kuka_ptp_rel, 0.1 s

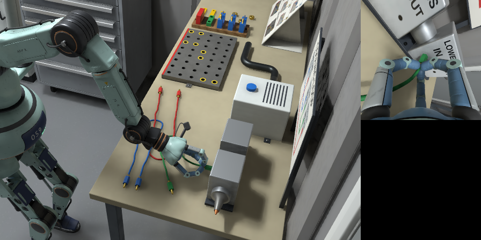R joints 3 50 99 -6 -42 64, 720 -29 56, 91 1 -41, 21 -87 45, 3, tips 0 -11 132, 7 4 129, -9 5 132. Torso joints 297. Base. Camera 838 -858 1053, -18 70 -69, 96 28 4

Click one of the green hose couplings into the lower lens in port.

GRIP(0.0)
SET_thumb({thumb_x 0.0, thumb_y 0.7, thumb_z -1.2})
SET_index({index_x -0.5, index_y -0.2, index_z -1.1})
SET_middle({middle_x 1.4, middle_y -0.7, middle_z -2.2})
